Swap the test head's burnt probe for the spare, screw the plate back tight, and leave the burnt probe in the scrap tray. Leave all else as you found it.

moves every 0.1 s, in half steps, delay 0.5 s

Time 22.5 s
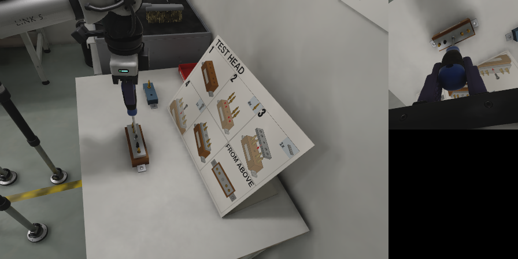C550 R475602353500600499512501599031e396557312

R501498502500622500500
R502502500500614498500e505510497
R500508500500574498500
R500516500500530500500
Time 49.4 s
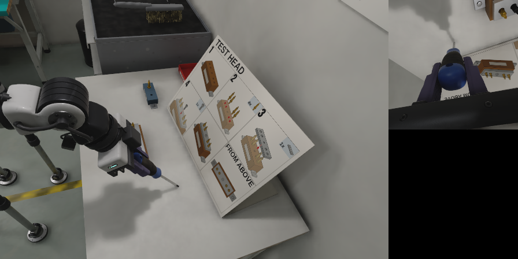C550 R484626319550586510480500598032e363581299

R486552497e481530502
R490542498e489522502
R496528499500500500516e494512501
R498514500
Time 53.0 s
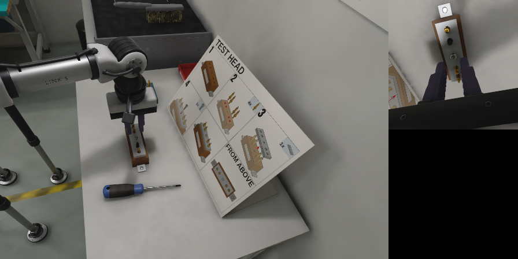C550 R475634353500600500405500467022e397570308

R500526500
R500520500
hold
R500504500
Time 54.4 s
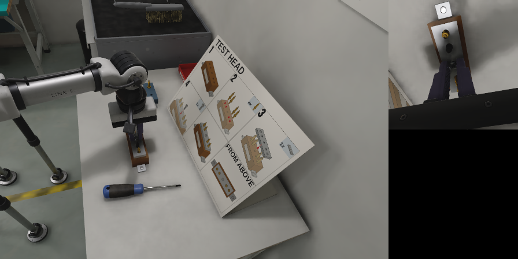C550 R475642354500600500405500468009e398575307

R500500500500458500500
R500500500500428500500
R500500500500406502500e499516496
R500494498498402501500
R500484500498414500500
R500460500500448500500e498488501
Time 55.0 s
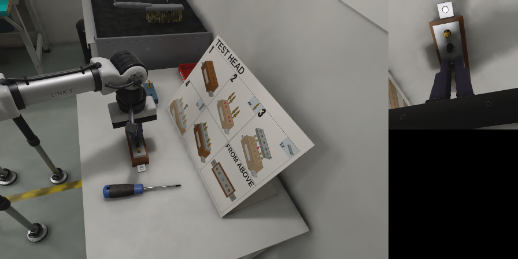C550 R475642353500600500411500455009e398575307

R501438504e499468506
R502434527500508500500e511458515
R503448556500526500500
R508478590500542500500
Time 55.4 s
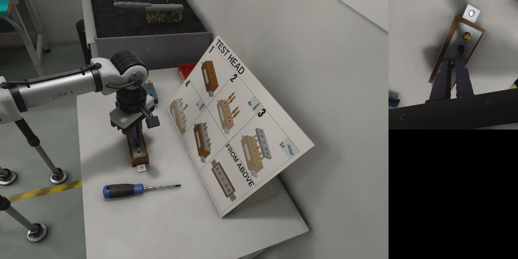C550 R475641353500600500456500410009e398578307

R512502614500552500500e562480541
R512516626502556500500e572480552
R512516626502556499500e573482558
R512516626502558499500e572486562
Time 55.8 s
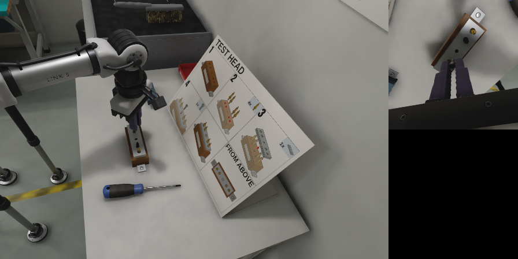C550 R475629359500600500456500410009e400571309

R510518624502558499500e570488568
R509526611502552499500e565496566
R508536590500542500500e555508556
R506542555500524500500e535516533
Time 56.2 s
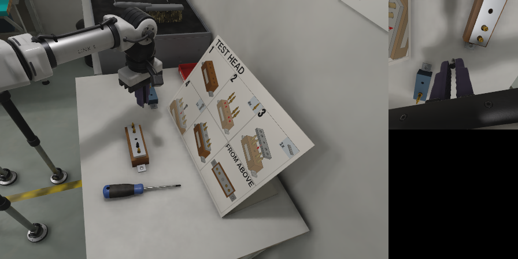C550 R478630383500600500426500433009e414567319

R503540521e516514512
R500524500
R499508498
hold
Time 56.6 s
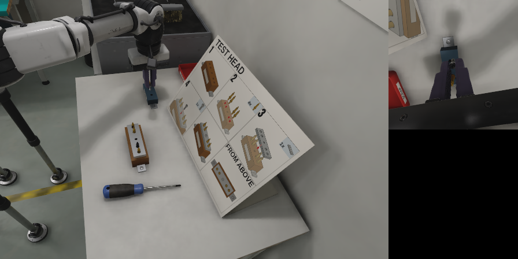C550 R480636405500600500407500464009e428566333

hold
hold
R500502498
R499508498
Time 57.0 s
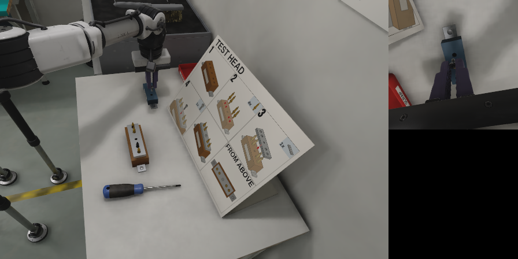C550 R480641408500600500405500467009e430568334

R499512498
R498512500
R498510500
R498510500
R500510500
R500512500
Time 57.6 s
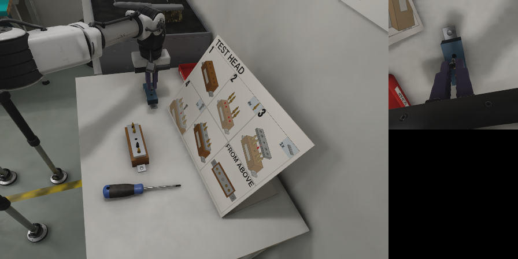C550 R480642408500600500406500467009e430569334

R500512500
R500512500
R500510500
R500510500
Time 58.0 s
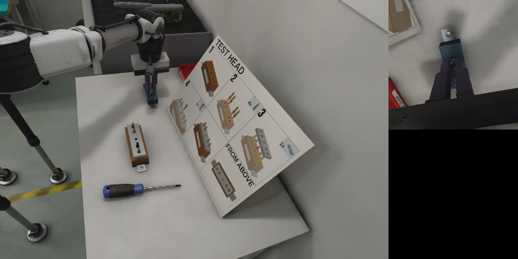C550 R480644407500600500406500467009e430570334

R500510500
R500512500
R500512500
R500510500
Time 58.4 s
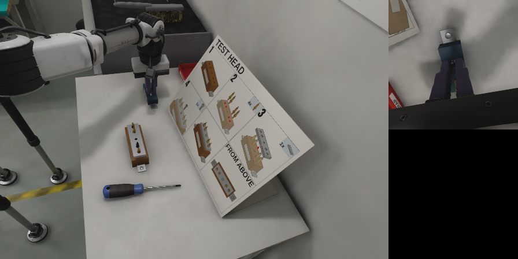C550 R480647407500600500406500467009e431571334

hold
R500500500
hold
hold
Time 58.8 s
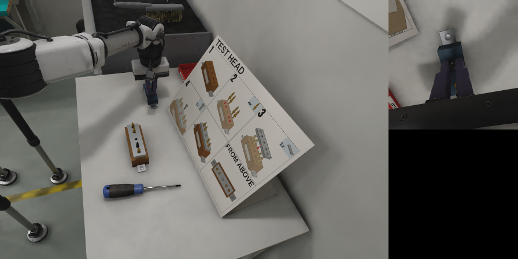C550 R480649407500600500406500467009e431573334

hold
hold
hold
R500500500500502500511
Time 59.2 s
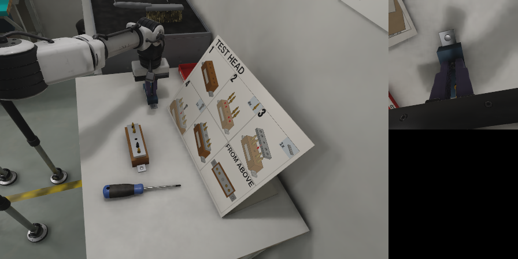C550 R480649407500600500406500467009e431573334

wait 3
R500494502
R500478502
R500460500
R500442498
R499436485500500500505e480468489
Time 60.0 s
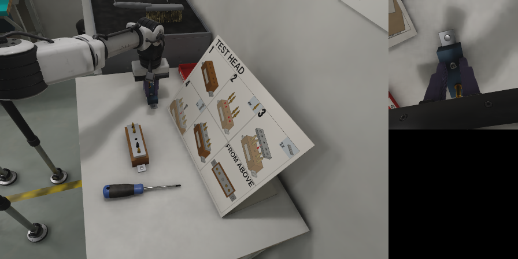C550 R480649407500600500405500468020e431573334

R496444454e465468473
R494460422500500500512e449480453
R493478400e438492440
R491490389500500500518e433500437
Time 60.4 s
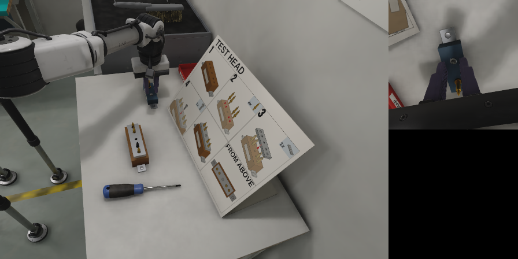C550 R479644408500600500405500468020e430570334

R490494385e430504440
R490496385500500502507e432506447
R490496385e433506453
R492496387500500500505e435506460
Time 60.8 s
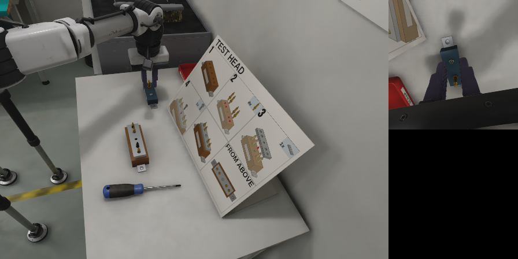C550 R479633397501600500405500468027e420565325

R492498395e444506468
R494504419
R498516454
R500524484
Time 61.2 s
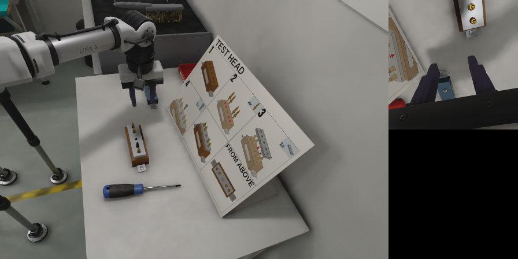C550 R477632373500600500405500468045e406566314

R501516496
hold
hold
R500514500
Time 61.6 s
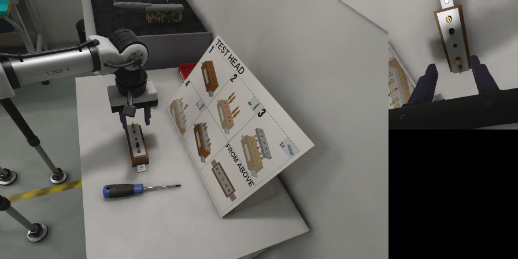C550 R475632354501600501405501468050e397569309

R500528500
R498538500e506512499
R500540502
R500534502
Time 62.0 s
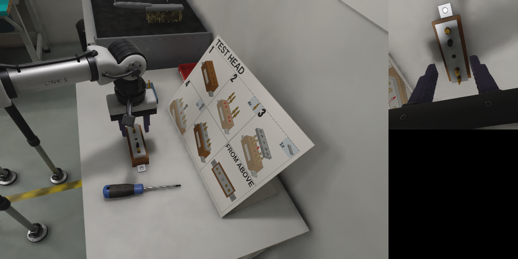C550 R475635353501600500405501468050e397570308

R500526500
hold
R500504500
hold
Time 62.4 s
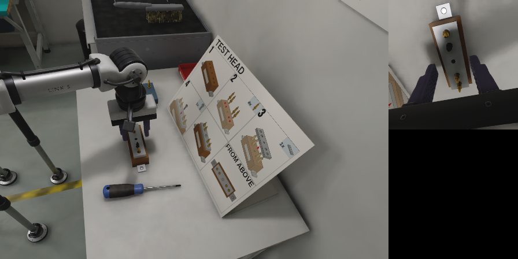C550 R475642353500600500405500468050e398572308

R500500500500500502460
R500500500500500502460
R500500500500500500460
R500500500500500500460
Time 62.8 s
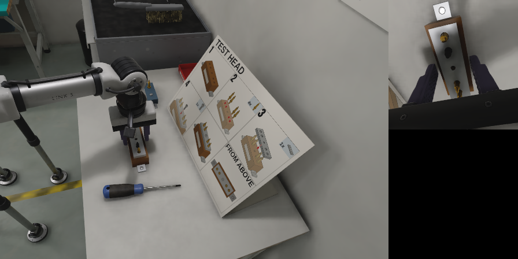C550 R475645353500600500405501468050e398574307

R500500500500500500490
R500500500500500500490
R500500500500500500490
hold
hold
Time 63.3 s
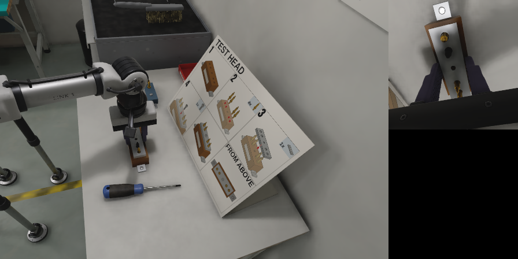C550 R475645353500600500405500468033e398574308

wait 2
R500486500
R500472500
R500460500
R496454499e491472504
R479448493
R454450485
R426476474e425482478
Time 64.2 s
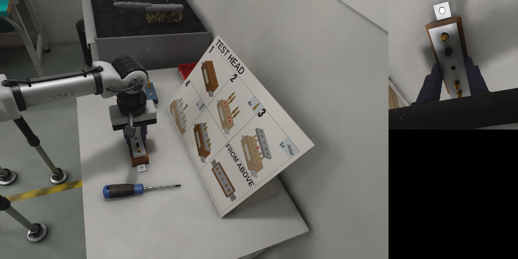C550 R475643353500600500405500468033e398573308

R409514466e410498473
R428558473e432520476
R460586485e469538482
R486592497e500540490
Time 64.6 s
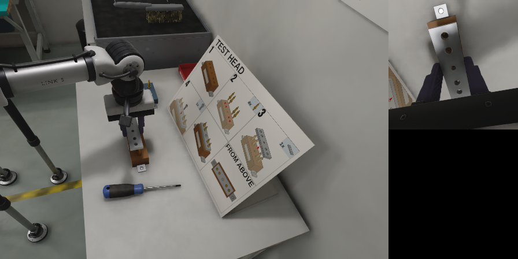C550 R471633352500600500405500468033e393568307

R496580499498500500500
R500556500
R500534500
R500514500
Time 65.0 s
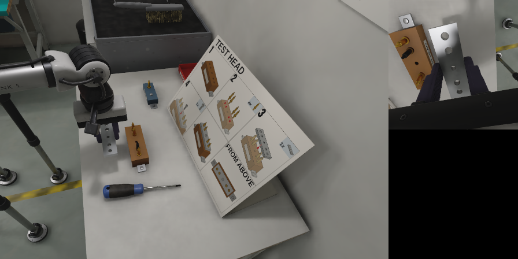C550 R456642347500600500405500468033e379571302

R500506500
hold
hold
R500502500500500500510
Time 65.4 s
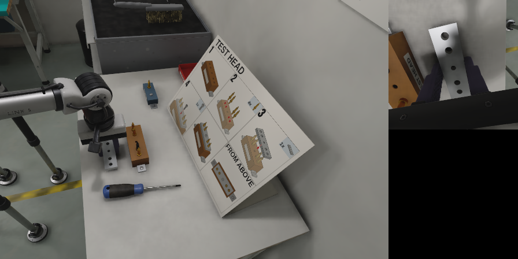C550 R456655347500600500405500468033e381577301

hold
hold
hold
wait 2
R500488500
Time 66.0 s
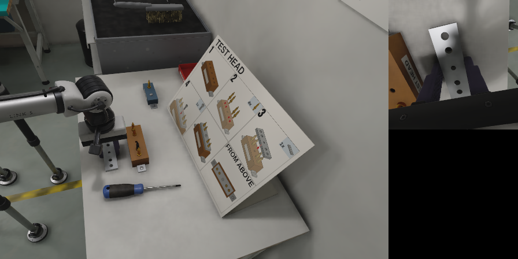C550 R456655347500600500405500468033e381578301

R500470500
R500444500
R500420500e488456507
R514412501500500500493e503452513
R541422501e529462517
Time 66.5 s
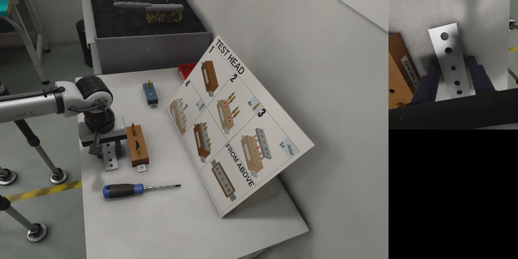C550 R456655347500600500405500468043e381577301

R571448502500500500483
R594478503
R585500504500500500485
R559514502e550510516
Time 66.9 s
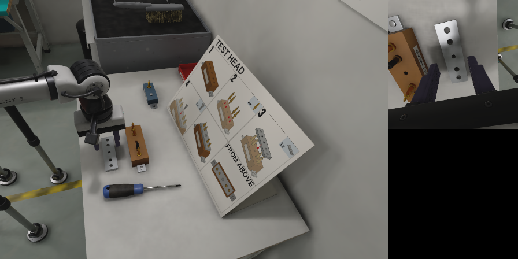C550 R457640347500600500405500468043e379570303

R529514499
hold
R502502500
hold
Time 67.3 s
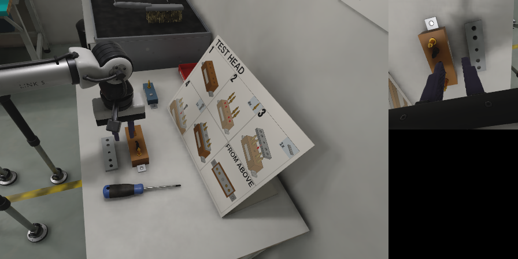C550 R473634347500600500405500468024e393570307

hold
R500512500
R500524502
R500532502
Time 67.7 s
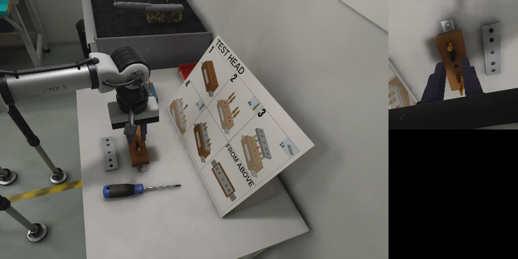C550 R477636347500600500405500468024e396570308

R500534500
R500530498
R500522500
hold
R500504500
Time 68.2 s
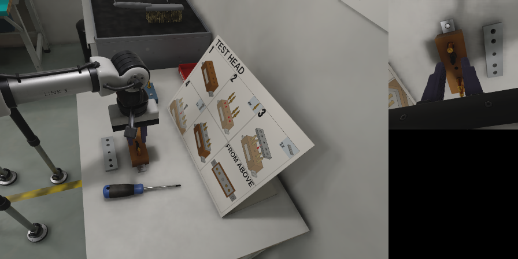C550 R477640347500600500405500468024e397572307

hold
R500500500500500500476
Re500492502
hold
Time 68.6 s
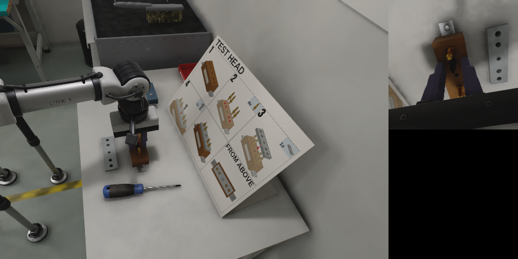C550 R477644347500600500405500468024e397575307

hold
hold
hold
hold
hold
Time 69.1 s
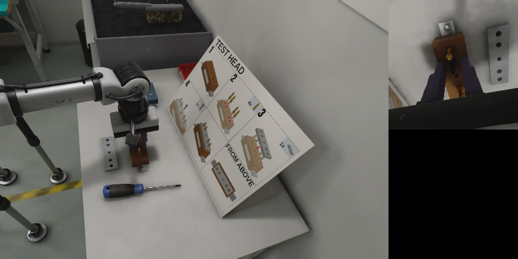C550 R477644347500600500405500468024e397574307

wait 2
R500488500
R500470500
R500446500
R501432504500500498500e494466507
R508428527502500492500e496462509
R516434555504500482500e498472508
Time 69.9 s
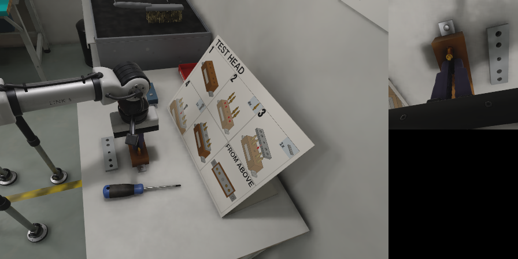C550 R477644347500600500405500468006e397574307

R526460590507500471500e506486508
R535484613509500463500e517498508
R539498624510498459500e526506510
R540500627510498459500e537506517
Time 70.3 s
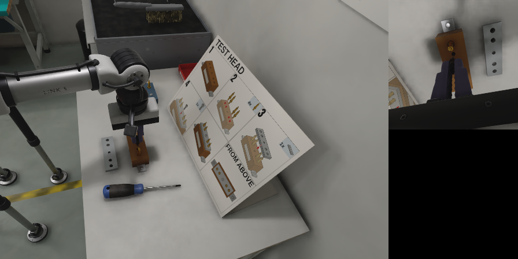C550 R477633348501600500405501468006e396568308

R540500627511500463500e549502526
R545498625510500467500e562502535
R547498624509500471500e571504546
R549500623509498478500e579508556
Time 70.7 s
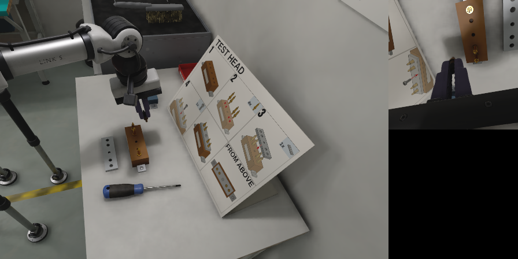C550 R483626367522597504408522469006e399566310

R554500620508498483500e583506567
R557498616507498487500
R557500614506500493500
R560502613507498497500e576516588
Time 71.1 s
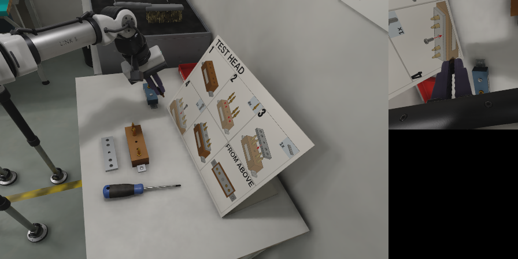C550 R492626393546588510416546470006e412567318

R562504613507498497500e570516595
R559508606507498497500e561518592
R549532581e548532575
R535556551502500500500e533538551
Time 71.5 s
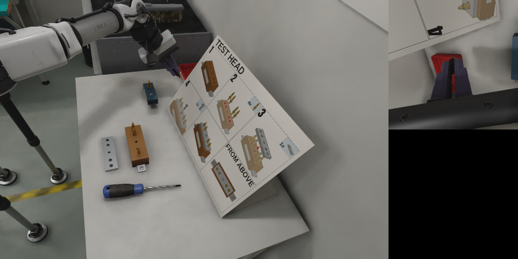C550 R503626417555582515422557472006e429569332

R521560523
R510548509
R504526499
hold
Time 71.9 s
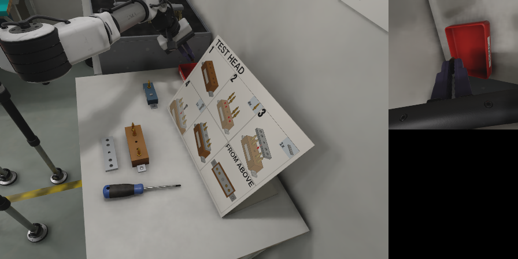C550 R515627439555581519423559474006e441573350

hold
hold
R500514500
R500530500
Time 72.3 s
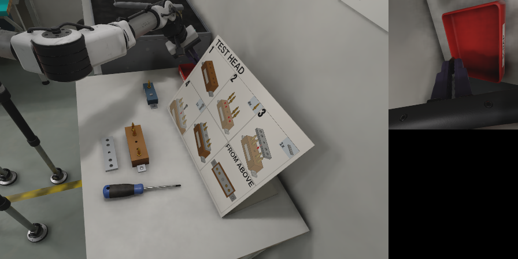C550 R519638444555581519423559474006e444579354

R500544500
R500546500
R500538500e502514500
R500528500500500500520
hold
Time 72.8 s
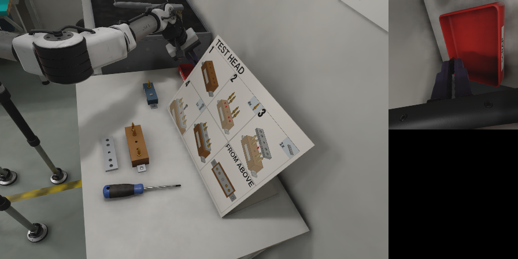C550 R519640444555581519423558474006e445581354

R500506500
hold
hold
hold
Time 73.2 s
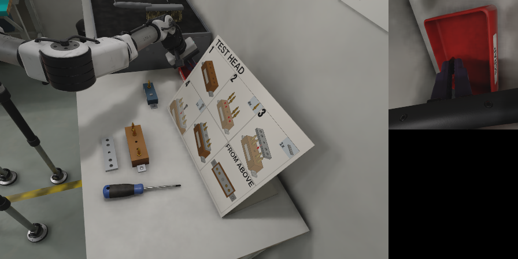C550 R519648444555581519423559474006e445584355

hold
hold
R493484496
R483466494
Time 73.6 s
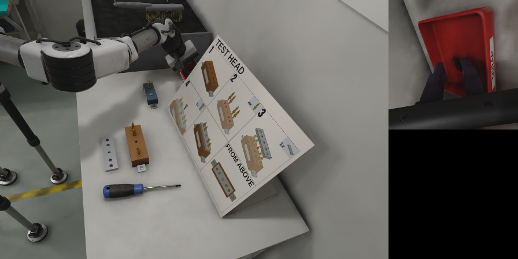C550 R519649444555581519423558474026e445585355

R474446490
R466436486
R457424473499500506500e475446467
R443426462495500513500e469442464
R420454446489500530500e469450466
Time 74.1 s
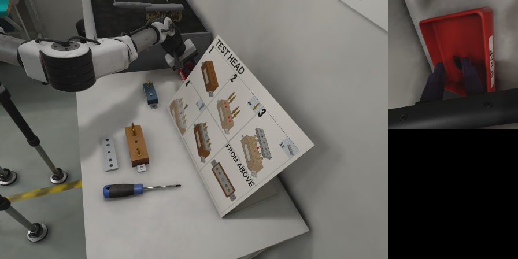C550 R518646444555581520423559474026e445583353

R401490434483500547497e473470467
R390510427481500555500e476480470
R390516427480500557500e481490475
R399522433481500553500e486498480
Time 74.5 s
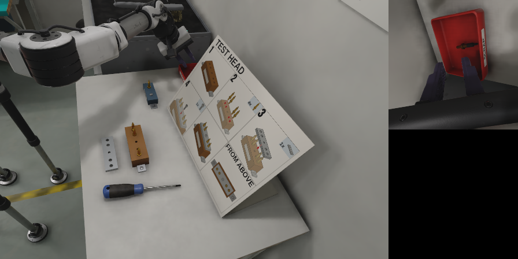C550 R509632439552583518421555474026e440573347

R416530445484500543500e492508484
R450536468490500526500e498512491
R480536487e504516499
R497524497499500504500e504510501
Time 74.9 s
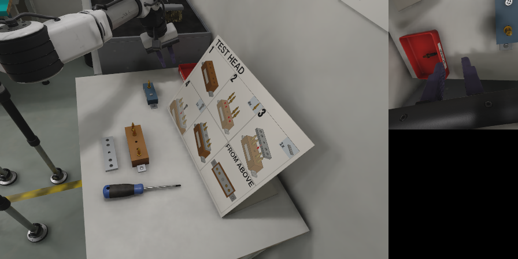C550 R488631424521598507408522469025e434568340

R500510500
hold
hold
R500512500
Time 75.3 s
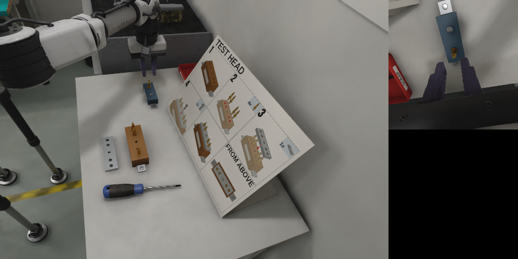C550 R476637417501600500405501468023e433570338

R500524500
R502532500
R502532500
R500528500
R500522500
